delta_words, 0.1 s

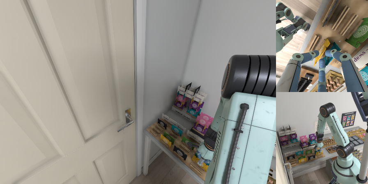R 364 678 327, 4 100 3, 75 -5 66, 20, tips 0 -18 146, 16 9 147, -16 9 147. Base. Camera 744, 0 55 84, 100 0 0

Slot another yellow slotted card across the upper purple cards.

R down 6 tipaway 0 close 8t500504500i496497500m504497500
